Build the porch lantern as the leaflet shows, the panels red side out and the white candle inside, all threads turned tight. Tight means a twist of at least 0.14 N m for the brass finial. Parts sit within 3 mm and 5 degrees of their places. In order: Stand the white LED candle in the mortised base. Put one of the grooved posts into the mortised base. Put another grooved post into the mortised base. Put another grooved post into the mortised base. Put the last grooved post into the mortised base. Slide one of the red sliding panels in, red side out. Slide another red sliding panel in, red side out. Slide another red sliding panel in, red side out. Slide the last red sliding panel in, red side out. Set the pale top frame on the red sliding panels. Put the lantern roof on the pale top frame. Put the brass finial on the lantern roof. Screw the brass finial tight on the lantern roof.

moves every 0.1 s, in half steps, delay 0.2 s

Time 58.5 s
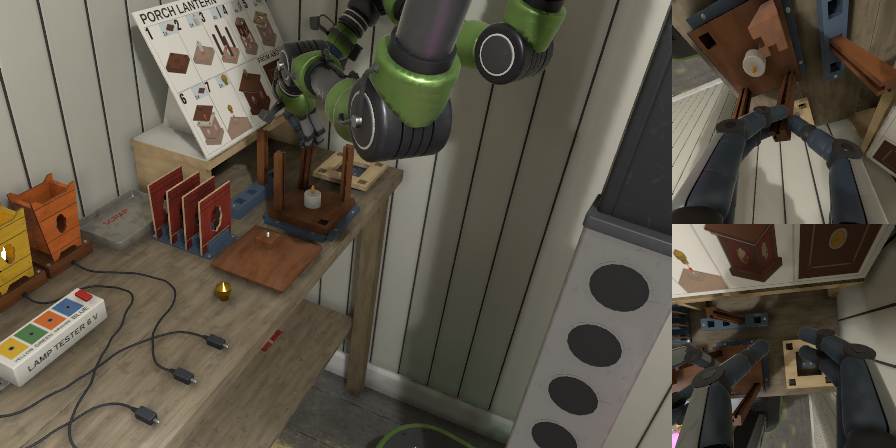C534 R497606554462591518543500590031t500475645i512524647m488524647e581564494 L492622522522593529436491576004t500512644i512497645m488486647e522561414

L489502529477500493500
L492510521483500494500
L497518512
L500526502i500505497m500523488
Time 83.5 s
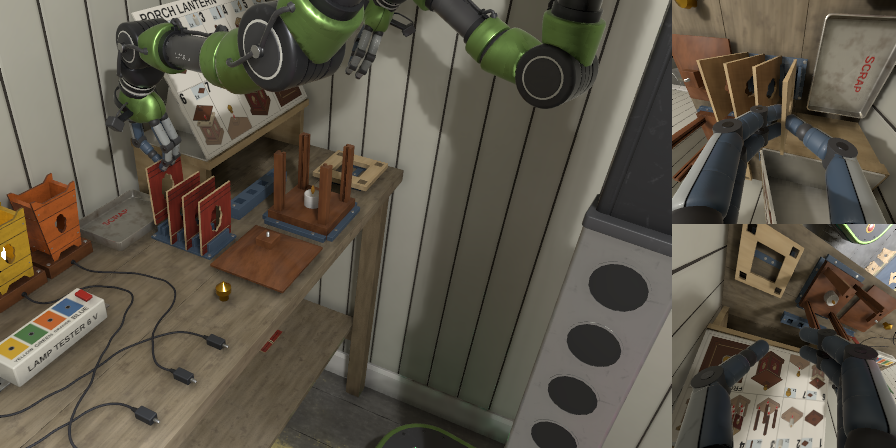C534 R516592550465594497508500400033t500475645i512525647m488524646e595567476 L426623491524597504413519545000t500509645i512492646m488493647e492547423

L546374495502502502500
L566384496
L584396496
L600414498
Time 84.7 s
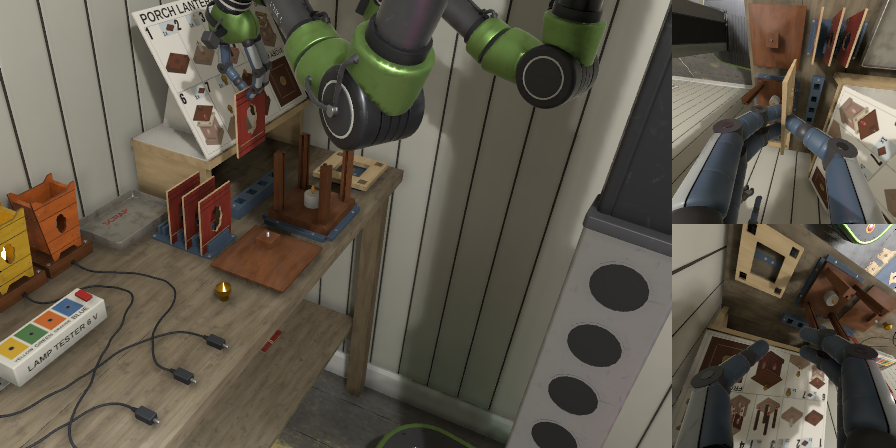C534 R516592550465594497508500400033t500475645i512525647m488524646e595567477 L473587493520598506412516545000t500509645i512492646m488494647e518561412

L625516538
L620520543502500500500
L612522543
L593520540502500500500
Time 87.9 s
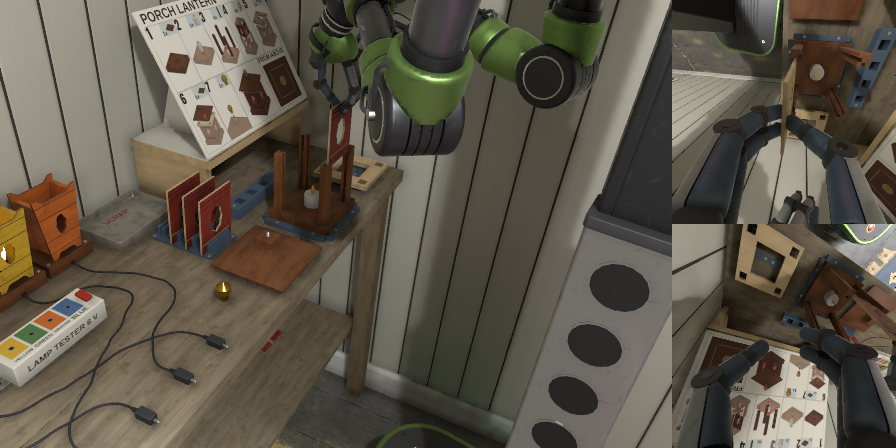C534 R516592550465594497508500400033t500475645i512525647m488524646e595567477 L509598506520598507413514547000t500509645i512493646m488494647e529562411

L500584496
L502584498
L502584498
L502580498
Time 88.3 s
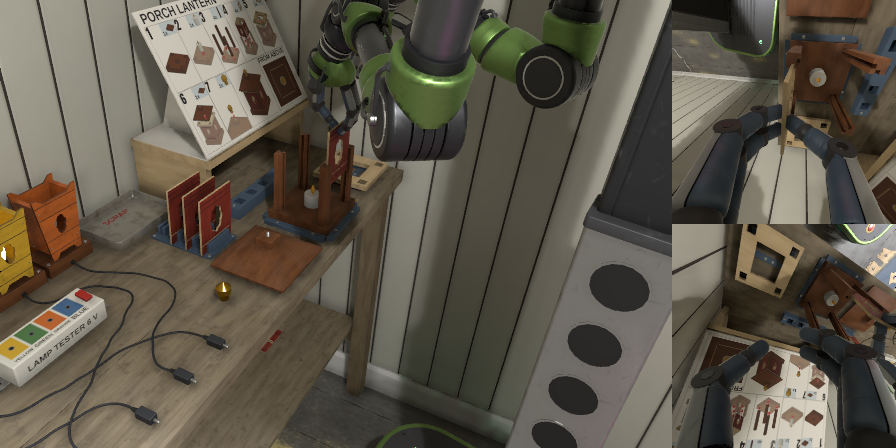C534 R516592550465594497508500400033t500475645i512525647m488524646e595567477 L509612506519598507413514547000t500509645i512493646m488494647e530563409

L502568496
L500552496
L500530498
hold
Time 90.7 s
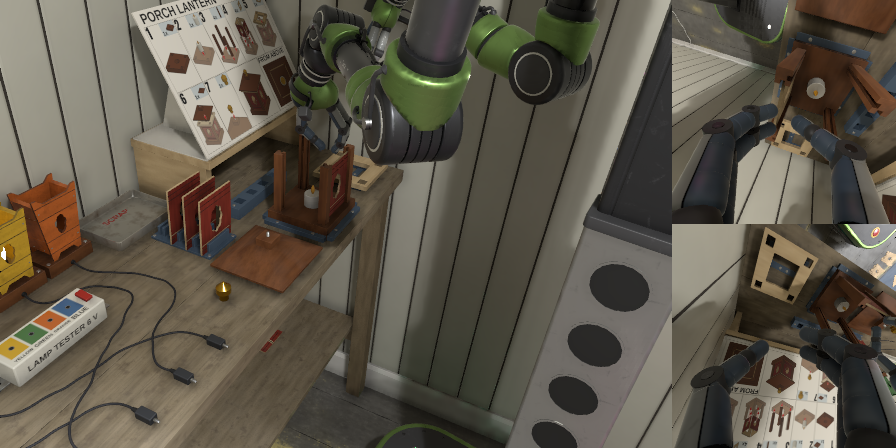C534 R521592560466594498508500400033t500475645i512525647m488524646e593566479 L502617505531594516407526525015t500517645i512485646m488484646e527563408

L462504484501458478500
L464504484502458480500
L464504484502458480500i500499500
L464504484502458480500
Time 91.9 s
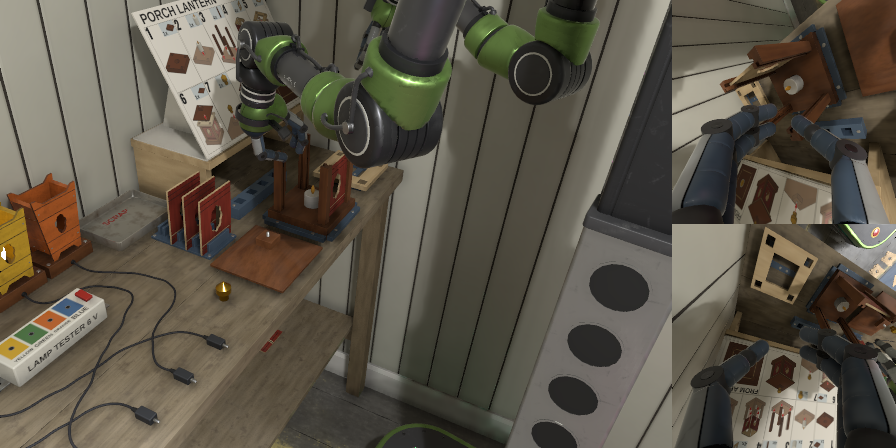C534 R521592559466594498508500400033t500475645i512525647m488524646e593566479 L483619499538580546430557458016t500517645i512484646m488484646e520563407

L466504484496456484500
L466502486496456484500
L464502486496456484500
L464502486496456484500
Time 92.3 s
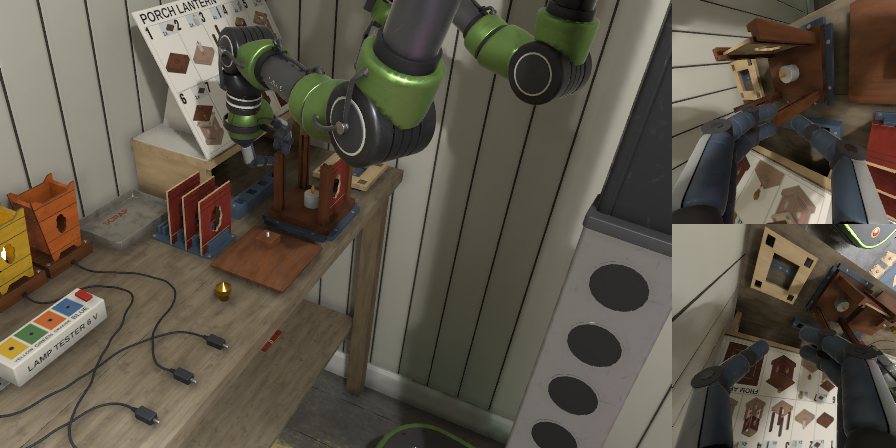C534 R520592559466594498508500400033t500475645i512525647m488524646e593566479 L477620497533578554449563441016t500517645i512484646m488484646e518562407

L464504486494456485500
L466504488494456485500
L466502488494456485500
L466502486494456485500
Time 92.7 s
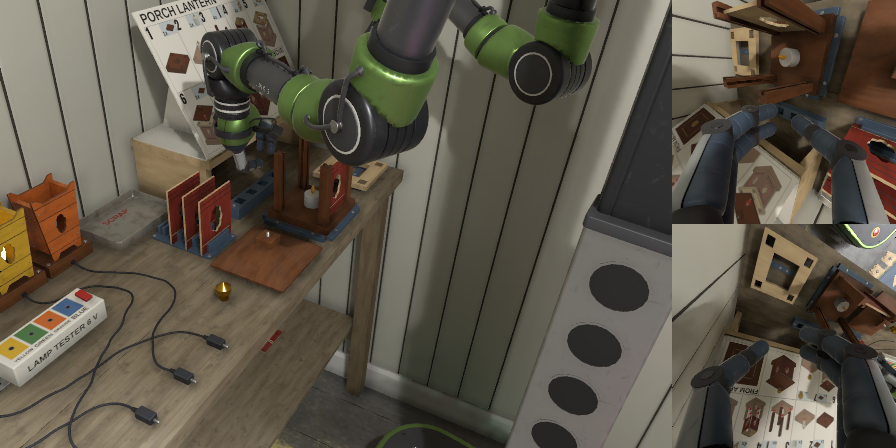C534 R520592559466594498508500400033t500475645i512525647m488524646e593566479 L470621495525577559472564429016t500517645i512484646m488484646e516562408

L464502486492456485500
L466502486492456485500
L466502488490456485500
L466502488490456485500
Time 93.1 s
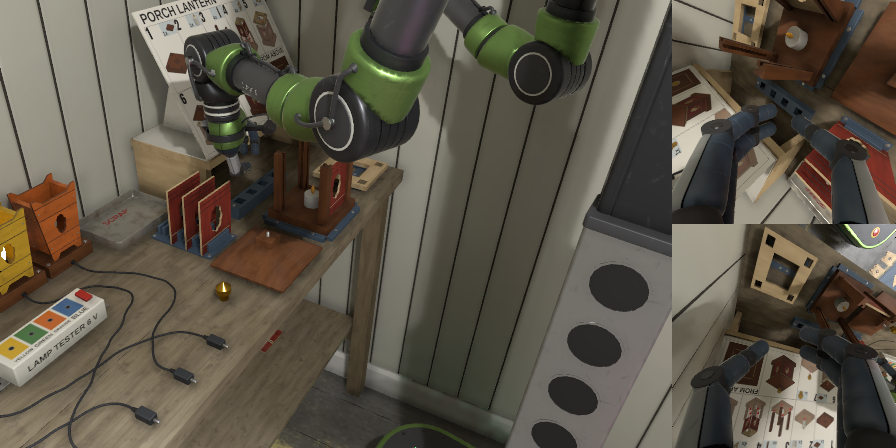C534 R521592559466594498508500400033t500475645i512525647m488524646e593566479 L464622494516577561498562422016t500517645i512484646m488484646e513561408

L466504488490456485500
L464502488490456485500
L464502488488456485500
L464502488488456483500
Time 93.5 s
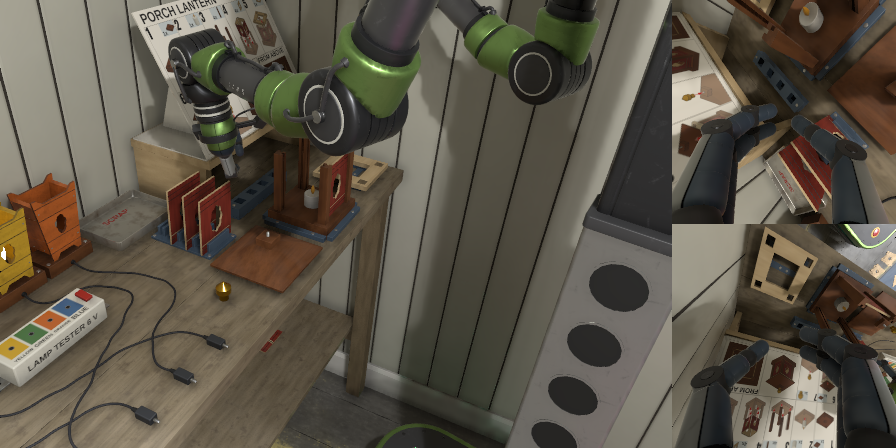C534 R520592559466594498508500400033t500475645i512525647m488524646e593566479 L458622492507580560525557421016t500517645i512484646m488484646e509559410

L464502488488456483500
L464502486488456485500
L464502488486458485500
L464502488486458485500
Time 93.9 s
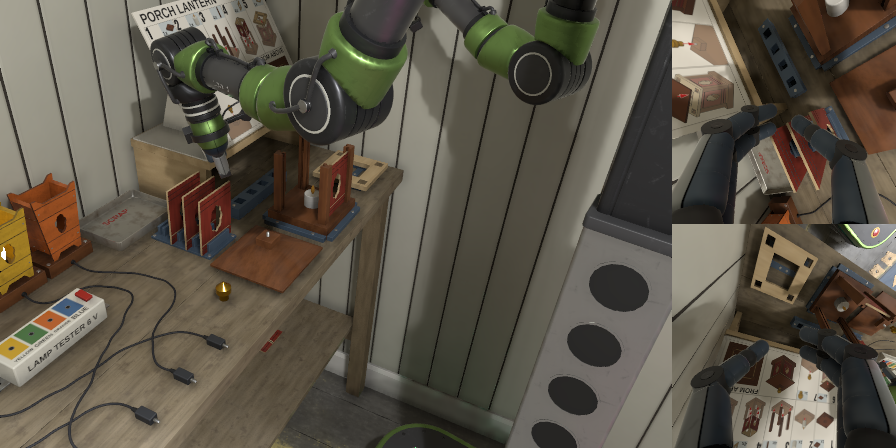C534 R520592559466594498508500400033t500475645i512525647m488524646e593566479 L451623490499584555550548427016t500517645i512484646m488484646e505557413

L462500488484458484500
L464502488484458484500
L464500488484460484500
L467502490484460486500
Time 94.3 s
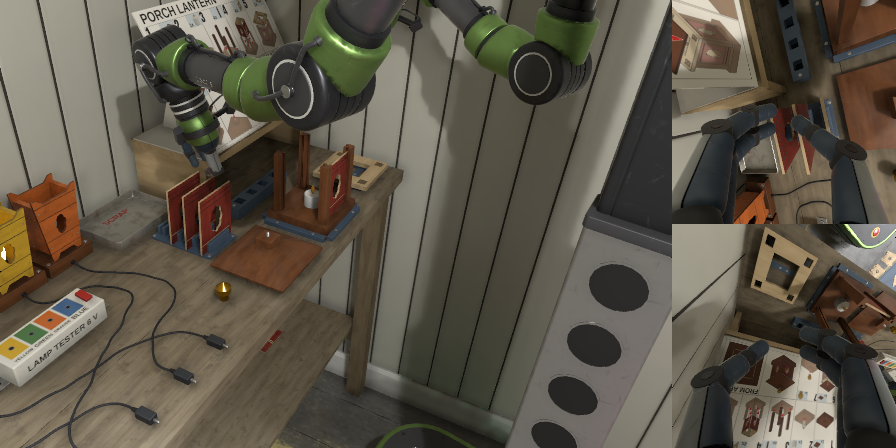C534 R520592559466594498508500400033t500475645i512525647m488524646e593566479 L445624488495589546570536439016t500517645i512484646m488484646e499554416

L469502490486464485500
L473500491488470487500
L475500493489474489500
L479500492489476491500
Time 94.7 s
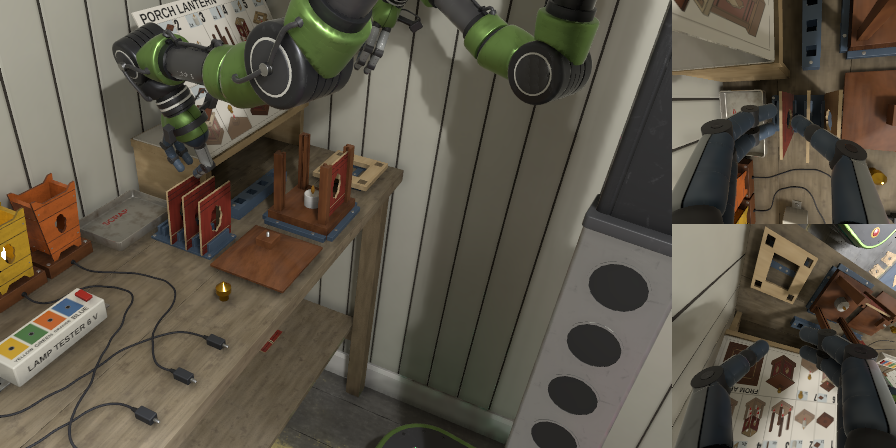C534 R520592559466594498508500400033t500475645i512525647m488524646e593566479 L439625487493593537585525453016t500517645i512484646m488484646e492549420

L487500493
L493498495498492496500
hold
hold
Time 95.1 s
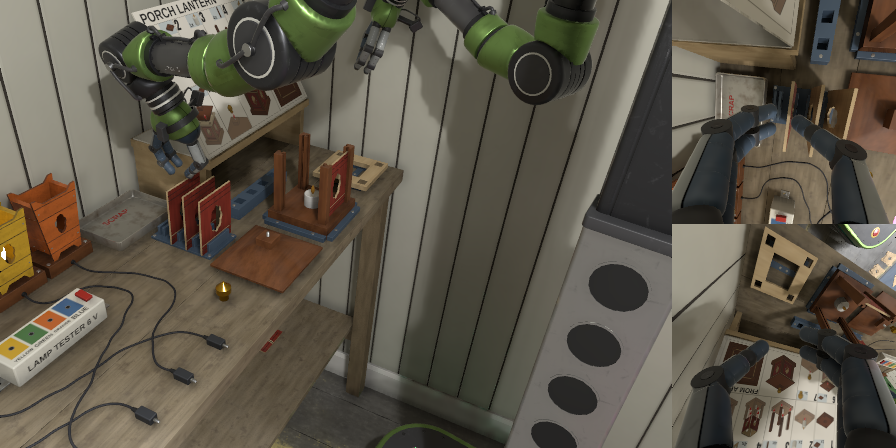C534 R520592559466594498508500400033t500475645i512525647m488524646e593566479 L436625486494595531590519461016t500517645i512484646m488484646e488545422

hold
L504516498
L506534497498498500500
L505542495
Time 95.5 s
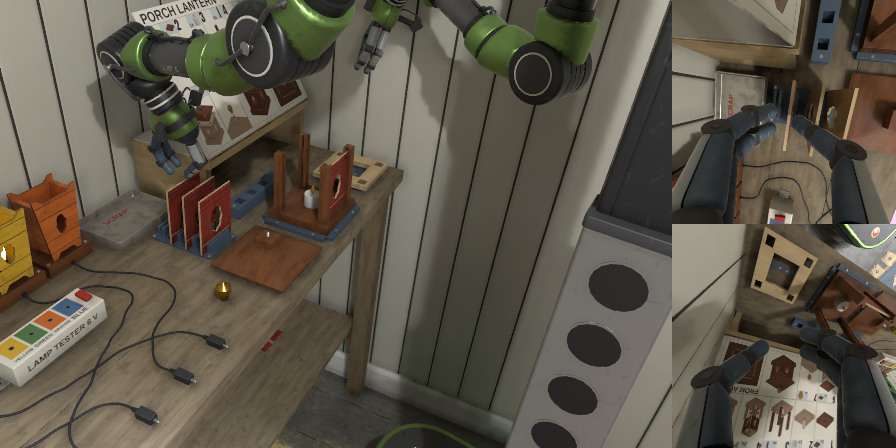C534 R521592559466594498508500400033t500475645i512525647m488524646e593566479 L436625486494595532590519462016t500517645i512484646m488484646e488545422

L504538496
L502524498
L502512498
hold
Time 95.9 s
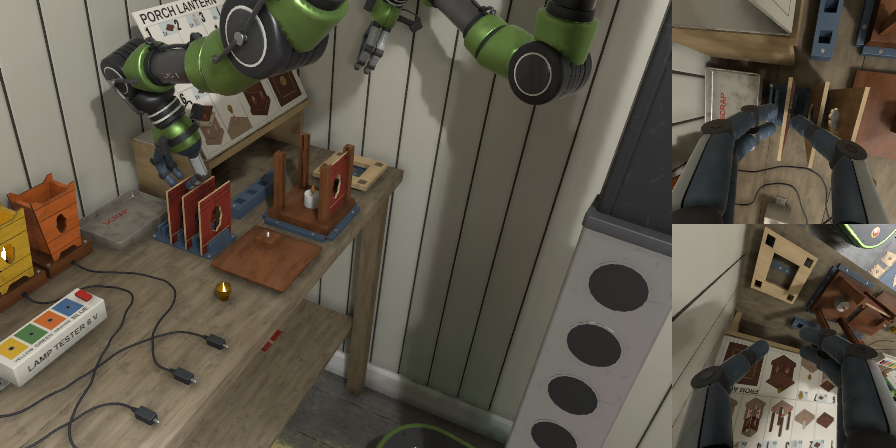C534 R520592559466594498508500400033t500475645i512525647m488524646e593566479 L436632486494595531591518462016t500517645i512484646m488484646e485542424

hold
hold
Lt500496500i500504500m500504500
hold
Lm500504500
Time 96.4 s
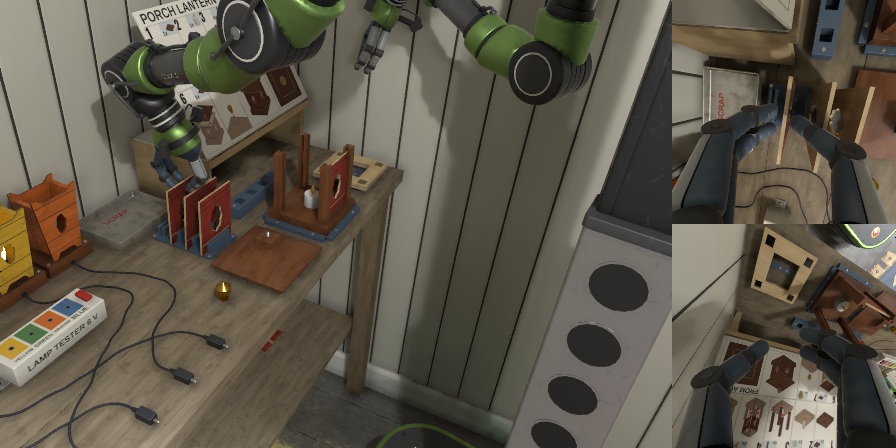C534 R521592559466594498508500400033t500475645i512525647m488524646e593566479 L436633486494595531591518462013t500515645i512485646m488485646e485542425

Lt500496500i500504500m500504500
L502496498i500504500m500504500
Lt500496500i500504500m500504500
Lt500496500i500504500m500505500
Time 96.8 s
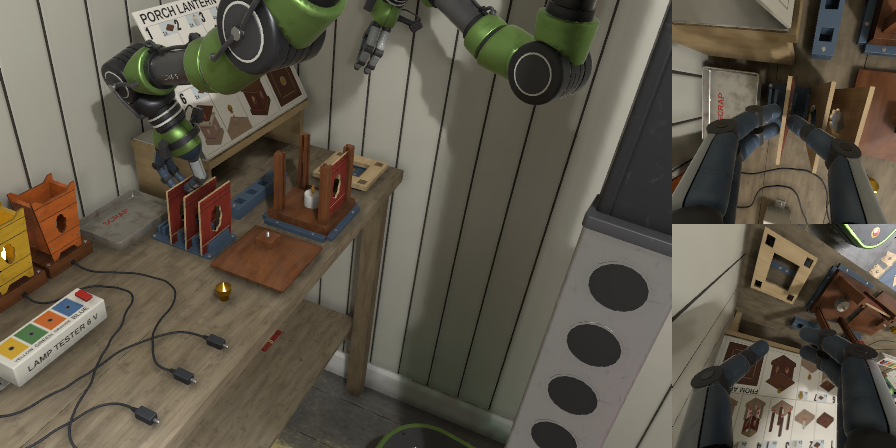C534 R520592559466594498508500400033t500475645i512525647m488524646e593566479 L436633486494595531591518462004t500510645i512489646m488490646e485542425

Lt500501500i500504500m500499500
Lt500497499i500502499m500503499
Lt500491496i500506497m500507497
Lt500485492i500509495m500512495
Lt500485492i500510495
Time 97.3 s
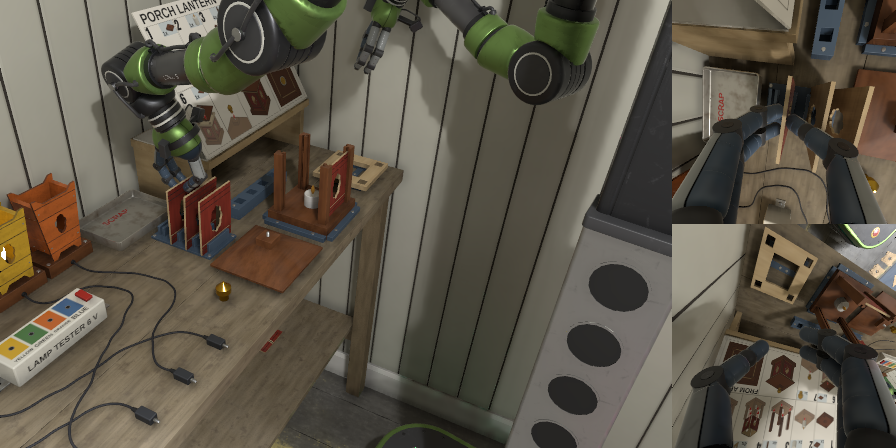C534 R520592559466594498508500400033t500475645i512525647m488524646e593566479 L436633485494595531591518462001t500510645i512492647m488491647e485542424

L502492498i500511495m500512495
L502484498
L502468498m500512494
L504450498
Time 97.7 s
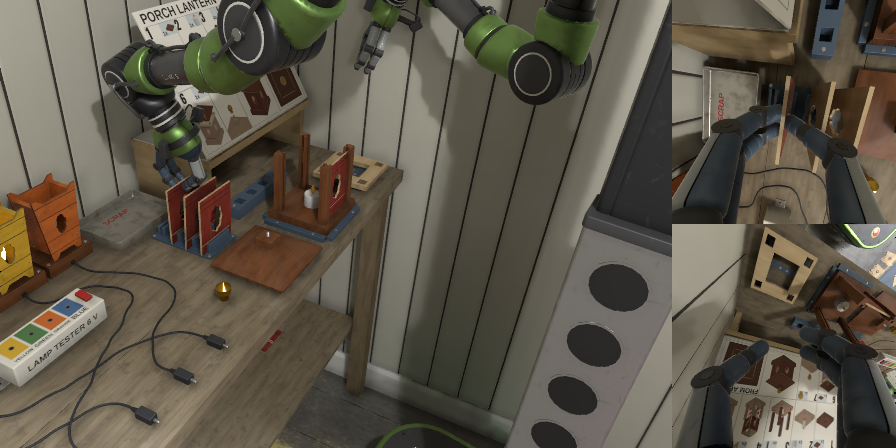C534 R520592559466594498508500400033t500475645i512525647m488524646e593566479 L436632486494595531591518462000t500508644i512492646m488492646e486542424

L504446498
hold
L502484498
hold
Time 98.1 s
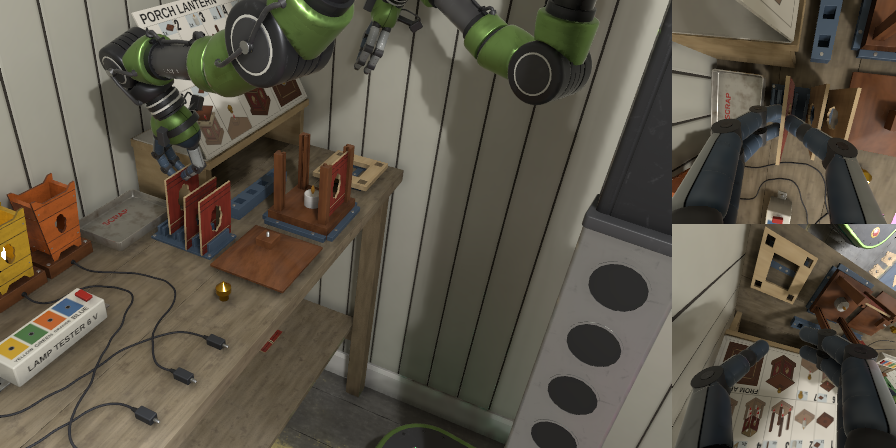C534 R520592559466594498508500400033t500475645i512525647m488524646e593566479 L436625485494595531591518462000t500508644i512492646m488492646e489546422

hold
L504468500502486502500
L508438499505470505500
L514420498509460507500
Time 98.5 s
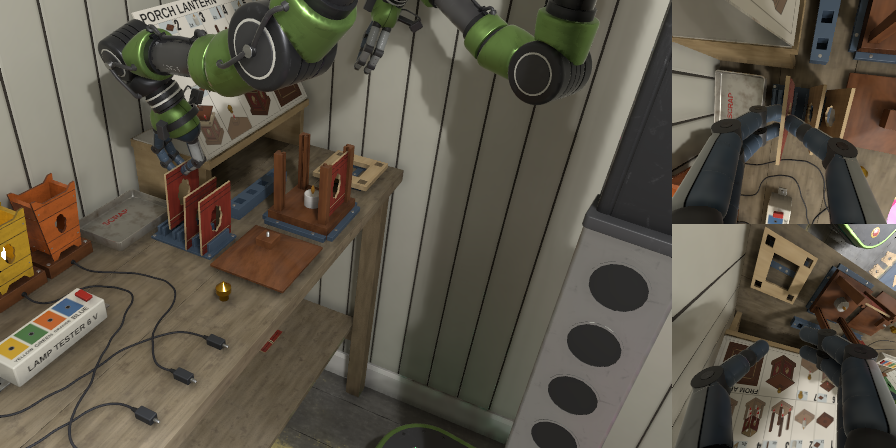C534 R520592559466594498508500400033t500475645i512525647m488524646e593566479 L436624486494595531591518463000t500508644i512492646m488492646e489546421

L518418500511458509500
L525420503513456507500
L531418506513456505500
L542418513510454499500
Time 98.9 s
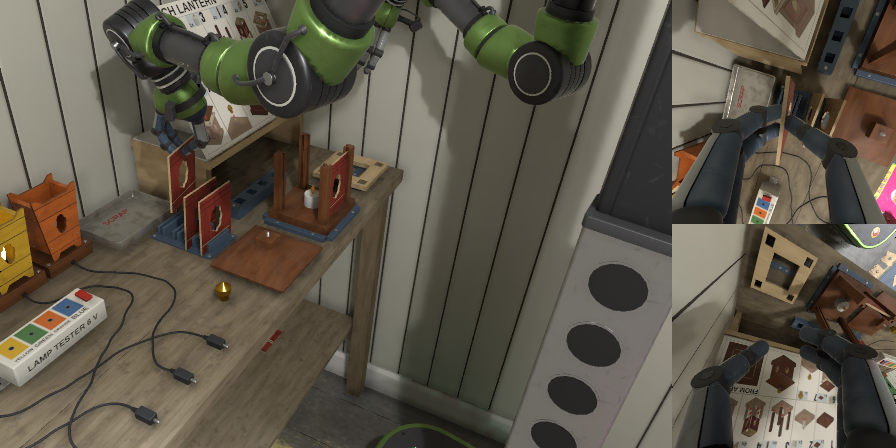C534 R521592559466594498508500400033t500475645i512525647m488524646e593566479 L438611486483593533596523484000t500508644i512492646m488492646e498554414

L553418520505456493500
L570422528499456488500
L583430535494458487500
L593444542492458487500
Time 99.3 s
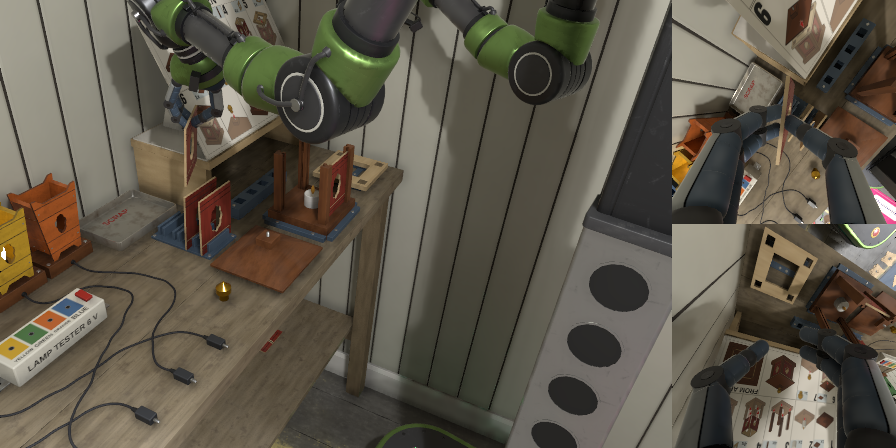C534 R520592559466594498508500400033t500475645i512525647m488524646e593566479 L445597488475592531597523512000t500508644i512492646m488492646e505558412

L598458547493458491500
L598472549495456493500
L596484549498454496500
L594494549500454498500
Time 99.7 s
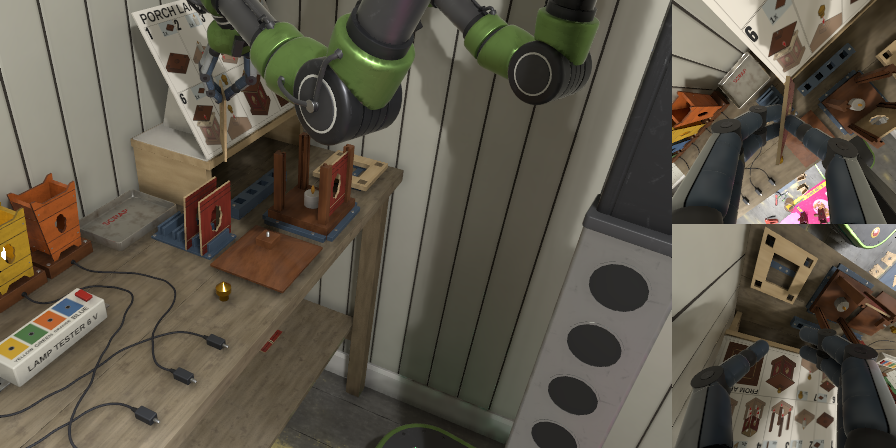C534 R520592559466594498508500400033t500475645i512525647m488524646e593566479 L460588495474594520592518535000t500508644i512492646m488492646e511559414

L593500552502454498500
L593506552502454498500
L591510554502454498500
L589514556502454500500
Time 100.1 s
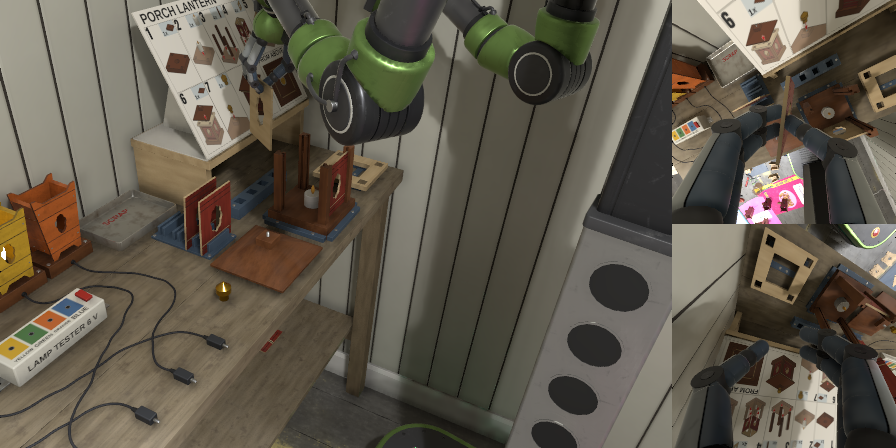C534 R521592559466594498508500400033t500475645i512525647m488524646e593566479 L476587504471595512579517558000t500508644i512492646m488492646e518560416

L585514559502454500500
L583518559502454500500
L579518559502456500500
L570518552502462500500t500487494i500512495m500512495
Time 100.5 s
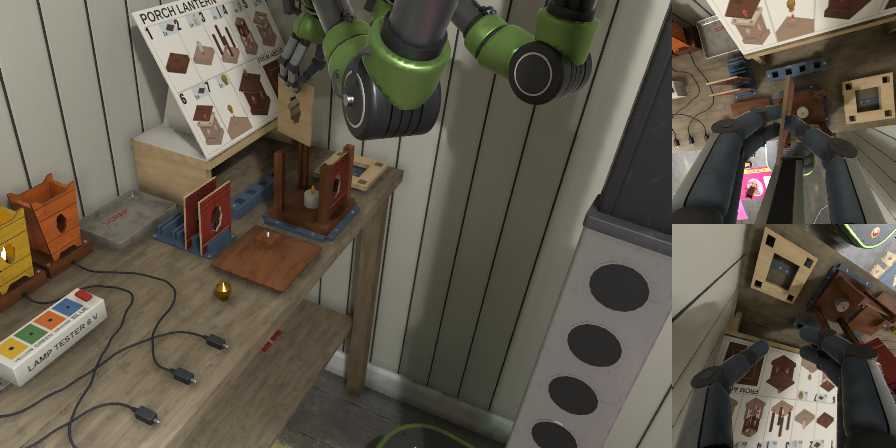C534 R521592559466594498508500400033t500475645i512525647m488524646e593566479 L491590514469595503560517578000t500508644i512492646m488492646e524559420

L557514544502468500500
L537508526
L519502510502490500500
hold
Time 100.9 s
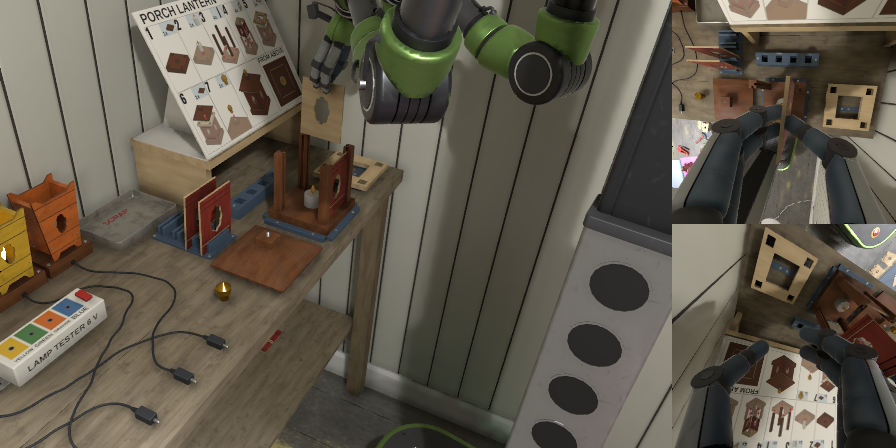C534 R521592560466594498508500400033t500475645i512525647m488524646e593566479 L503593523470595497542516589000t500508644i512492646m488492646e527556426

L500498496502500500500
hold
hold
hold
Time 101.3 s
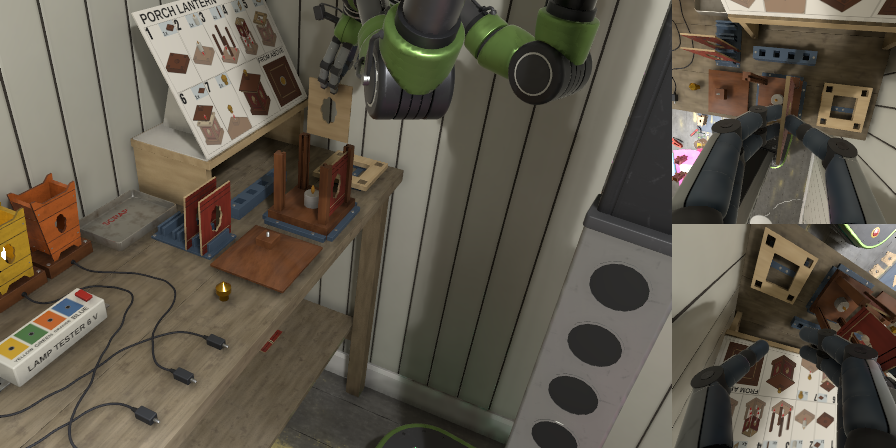C534 R521592559466594498508500400033t500475645i512525647m488524646e593566479 L504593524470595497539516591000t500508644i512492646m488492646e528557426

hold
L502498498
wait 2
L500502496
L498504498500500498500
L498506496
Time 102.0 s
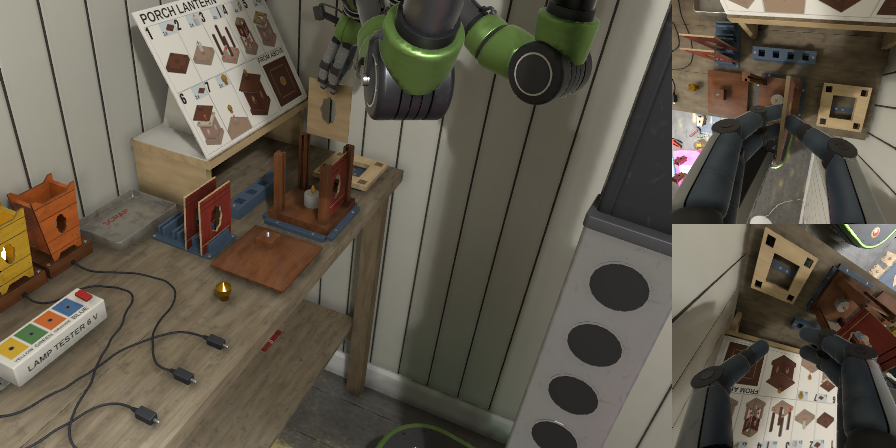C534 R521592559466594498508500400033t500475645i512525647m488524646e593566479 L504593524470595497540515590000t500508644i512492646m488492646e528557426

L498506498
L500512496
L502516496
L502514496
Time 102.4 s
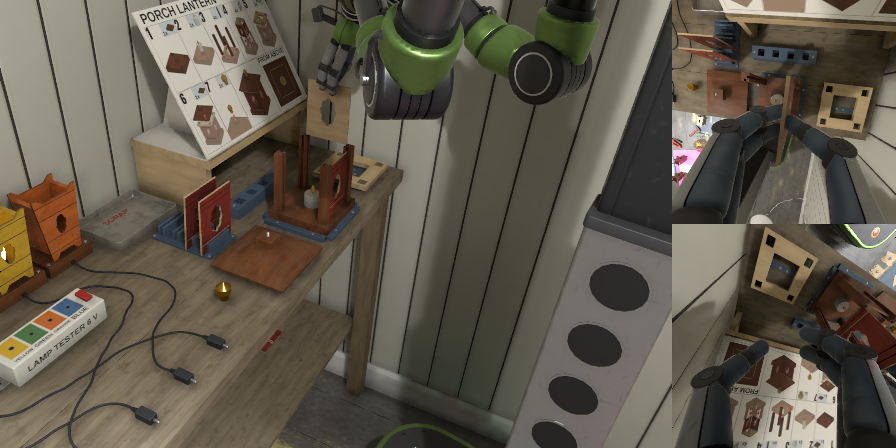C534 R521592560466594498508500400033t500475645i512525647m488524646e593566479 L504595524471596497540515590000t500508644i512492646m488492646e527556426

hold
L502500498502500500500
hold
hold
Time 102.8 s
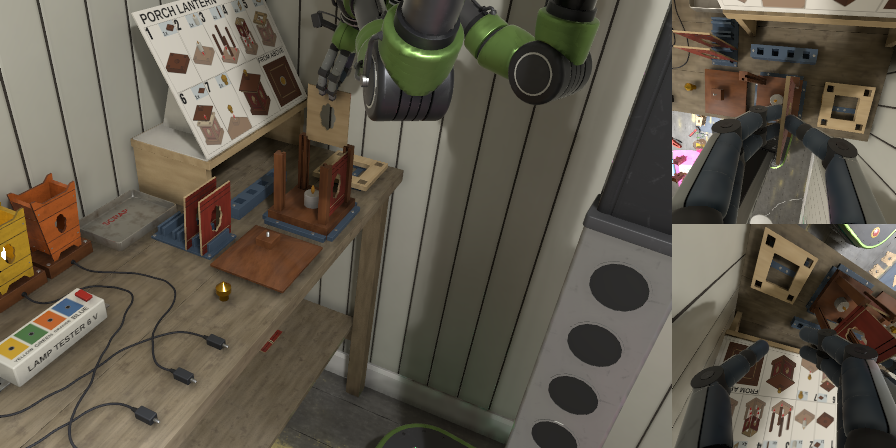C534 R521592559466594498508500400033t500475645i512525647m488524646e593566479 L504597524471596497540515590000t500508644i512492646m488492646e527557426

hold
L500520498
L500542498
L500564496
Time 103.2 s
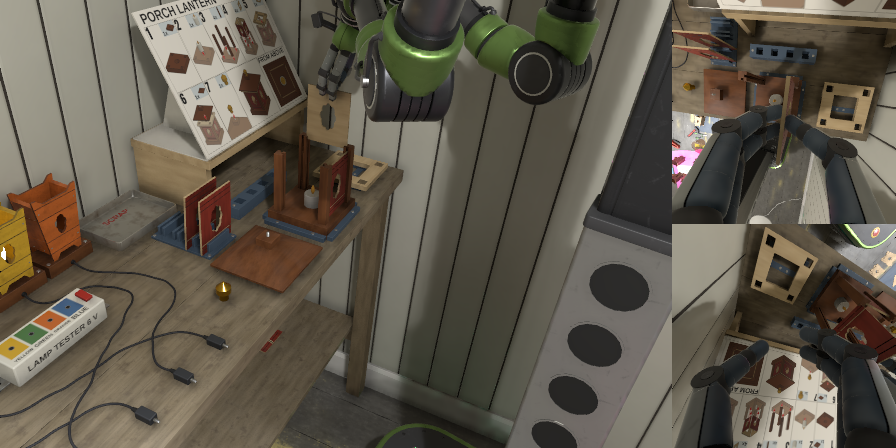C534 R521592559466594498508500400033t500475645i512525647m488524646e593566479 L504597524471596497540515591000t500508644i512492646m488492646e527557425

L502576496
L502584496
L502586496
L500584496
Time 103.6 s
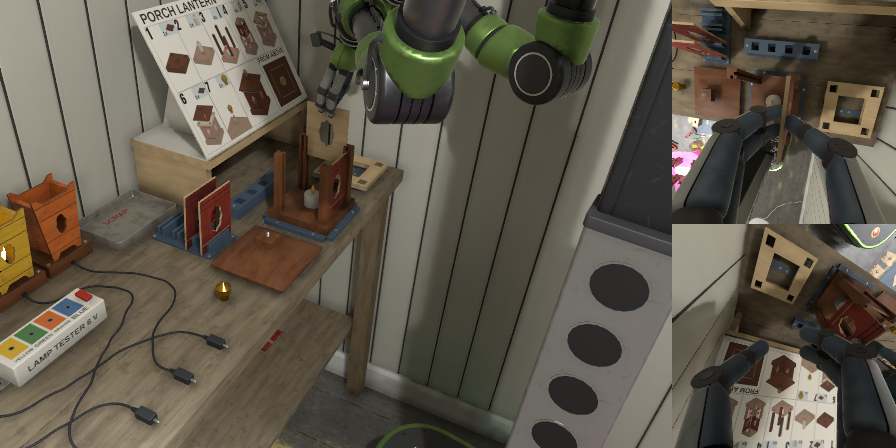C534 R521592560466594498508500400033t500475645i512525647m488524646e593566479 L504610524471596497540515591000t500508644i512492646m488492646e527557424

L500580496
L500568496
L502552498
L502530498
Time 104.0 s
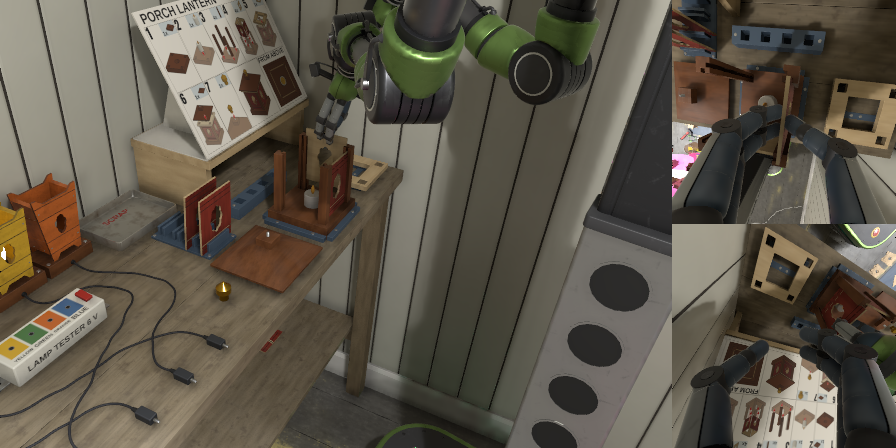C534 R521592560466594498508500400033t500475645i512525647m488524646e593566479 L504624524471596497540515591000t500508644i512492646m488492646e527557425

hold
hold
hold
hold
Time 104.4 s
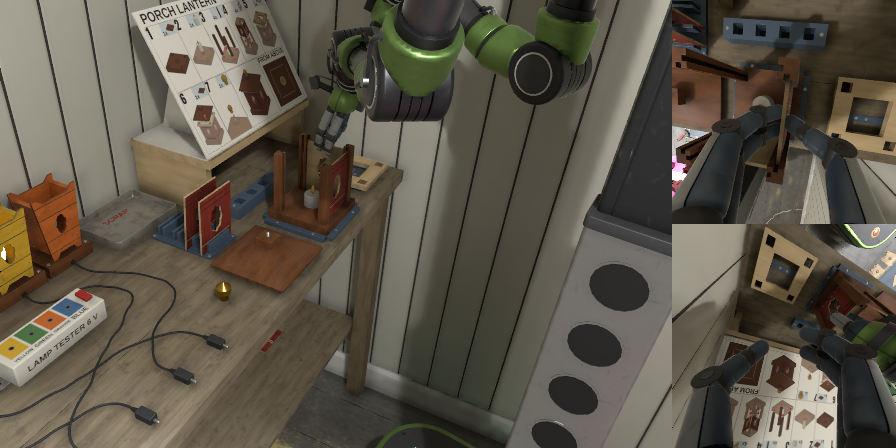C534 R521592559466594498508500400033t500475645i512525647m488524646e593566479 L504628524471596497540515591000t500508644i512492646m488492646e527557425

R537506474 L500500496t500490496i500510496m500509497
R572516447 Lt500497499i500503499m500503499
R585534418 Lt500501500i500499500m500499500
R569546403 L501500494t500502500i500498500m500498500
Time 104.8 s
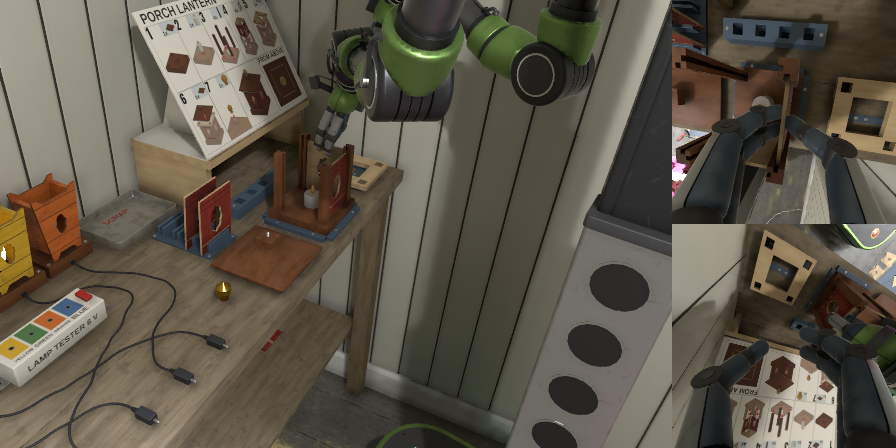C534 R525594556466594498508500400033t500475645i512525647m488524646e597566475 L504628524471596497540515591000t500508645i512492646m488492646e527557425

R535560399 Lt500503500i500497500m500497500
R503566405 L500496496t500504500i500496500m500496500
R483562421 L500482498t500506500i500495500m500495500
R475550440 L498464498
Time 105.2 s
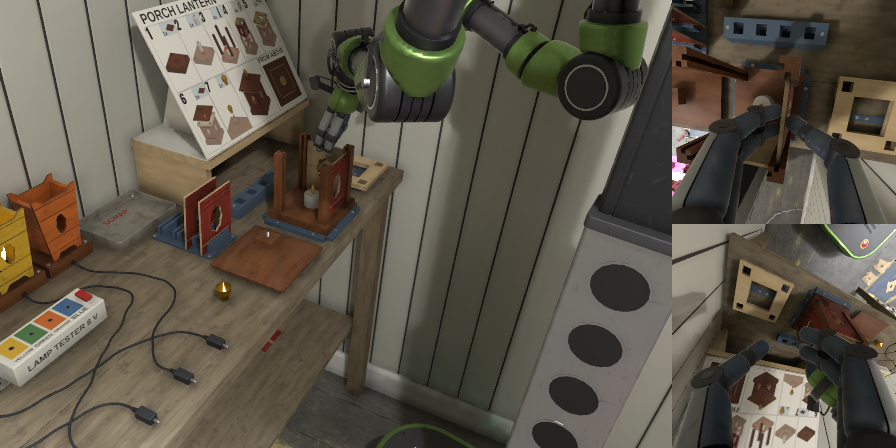C534 R533603540466594498507501400033t500475645i512525647m488524646e610564460 L504628524471596497540515591006t500511645i512489646m488489647e527557425

R482532464 L491444493500506500500m500497500
L482432482498514500500t500502501
L466444470498528500500
L451464459496538500500i500499500
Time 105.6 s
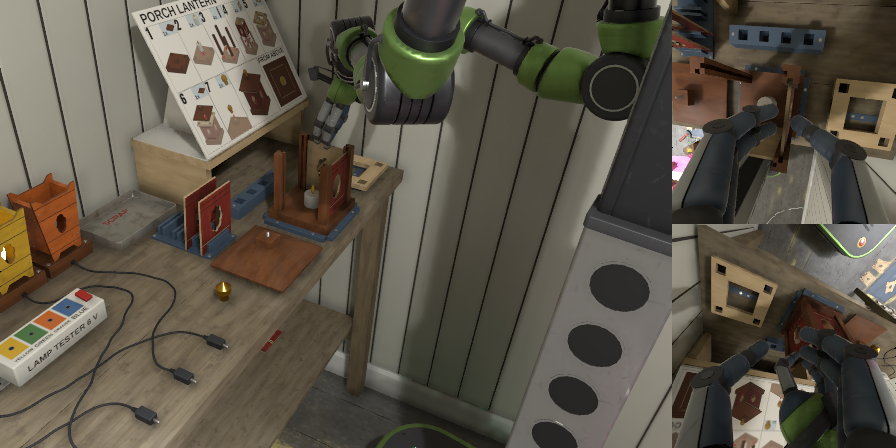C534 R530610533466594498507500400033t500475645i512525647m488524646e615563459 L502620523471596498543515589014t500516645i512485646m488485647e527558423

R500498496 L440482453496544500500
L436490451496546500500
L436492451496546500500
L438494451496546500500
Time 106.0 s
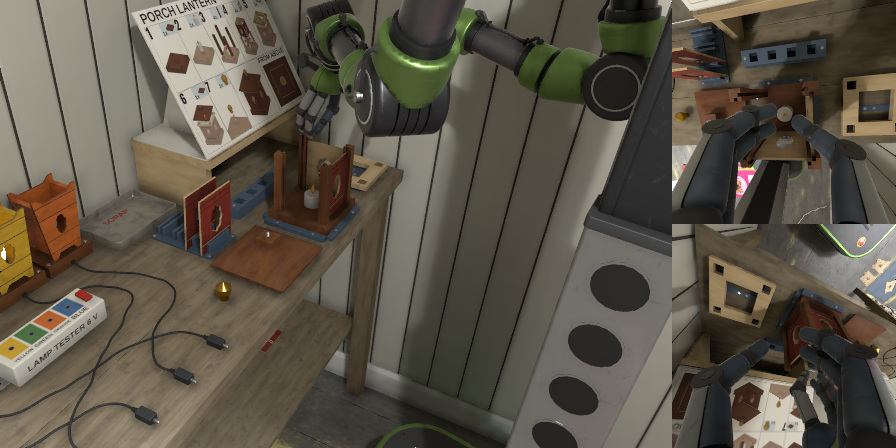C534 R530610533466594498508500400033t500475645i512525647m488524646e615563459 L493615516471596503563517576016t500517646i512484646m488484647e524560418

L438496451496546500500
L438496451496548500500
L438500449496548500500
L438502451496546500500
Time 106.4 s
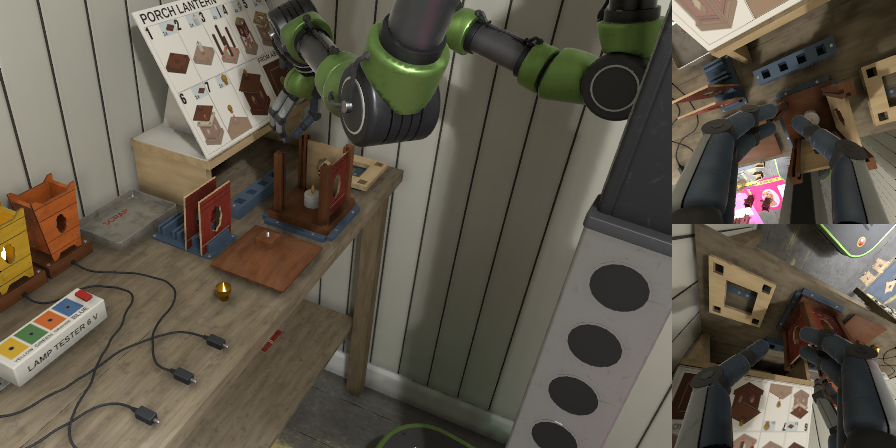C534 R530610533466594498508500400033t500475645i512525647m488524646e615563459 L482615508472596509581518556016t500517646i512484646m488484647e520560415

L438504451496546500500
L436506451496546500500
L436508451496546500500
L438512451496546500500
